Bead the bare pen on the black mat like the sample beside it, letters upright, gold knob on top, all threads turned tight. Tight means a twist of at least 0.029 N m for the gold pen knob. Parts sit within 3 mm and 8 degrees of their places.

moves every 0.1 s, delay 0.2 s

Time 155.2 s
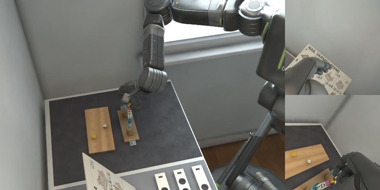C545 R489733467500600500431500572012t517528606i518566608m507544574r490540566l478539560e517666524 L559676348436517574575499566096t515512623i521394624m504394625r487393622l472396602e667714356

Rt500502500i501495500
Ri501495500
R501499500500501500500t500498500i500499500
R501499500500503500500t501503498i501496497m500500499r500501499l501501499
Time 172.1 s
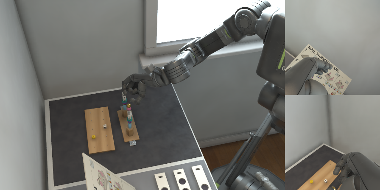C545 R488723466450579464443501582016t517525606i517569608m506544574r490540566l478539560e553718528 L559676349436517574576499566096t515512623i521394624m504394625r487393622l472396602e667714356

hold
Re507505493
hold
hold
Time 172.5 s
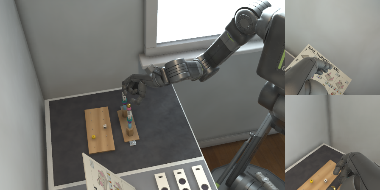C545 R488723466450579464443501582016t517525606i517569608m506544574r490540566l478539560e563728517 L559676348436517574576499566096t515512623i521394624m504394625r487393622l472396602e667714356

hold
R500501500500505500500
R500502500500510500500
R500504499500514500500e502508473
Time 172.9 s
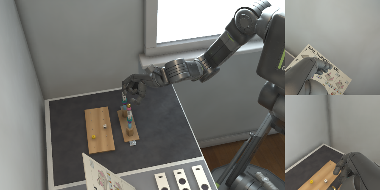C545 R488723466449579465443500582016t517525606i517569608m506544574r490540566l478539560e564728517 L559676349436517574575499566096t515512623i521394624m504394625r487393622l472396602e667713357

R500504498500517500500e506510464
R501505498500518500500e508510459
R501504499501518500500e508507461
R501505500501518500500
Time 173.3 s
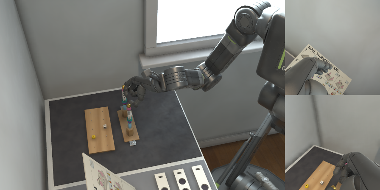C545 R487724466443579476462501593016t517525606i517569608m506544574r490540566l478539560e565731507 L559676348436517574575499566096t515512623i521394624m504394625r487393622l472396602e667714357

R500505500500518500500
R500505500500518500500
R500505499500517500500e500498473
R500509499500513500500e504499477
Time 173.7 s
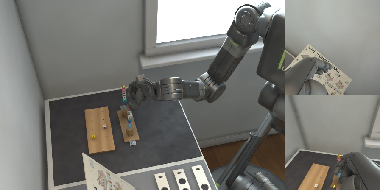C545 R487727466439579492487500599016t517525606i517569608m506544574r490540566l478539560e567733493 L559676348436517574575499566096t515512623i521394624m504394625r487393622l472396602e667714356

R501514500500510500500e505501487
R501521501
R500527501
R500529501500500500500
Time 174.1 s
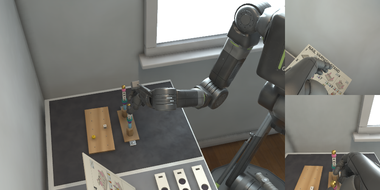C545 R487732466438579503505500600016t517525606i517569608m506544574r490540566l478539560e567732484 L559676348435517574575499566096t515512623i521394624m504394625r487393622l472396602e667714357

R500526501
R501520500
R501514500
hold
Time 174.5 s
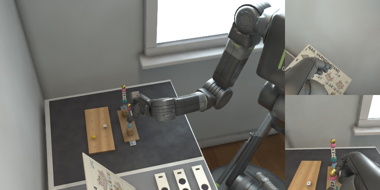C545 R487743467438579503505500600016t517525606i517569608m506544574r490540566l478539560e572734485 L559676348436517574575499566096t515512623i521394624m504394625r487393622l472396602e667714356

R500502501
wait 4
R500499501
R499499501
hold
hold
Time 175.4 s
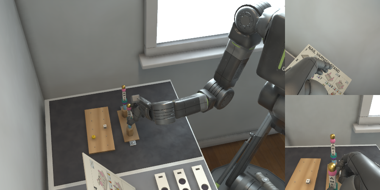C545 R487746467438579503505500600016t517525606i517569608m506544574r490540566l478539560e574734486 L559676348436517574575499566096t515512623i521394624m504394625r487393622l472396602e667714356

hold
Rt500505500i500495500
R501499501
Ri501495500
Ri501495500
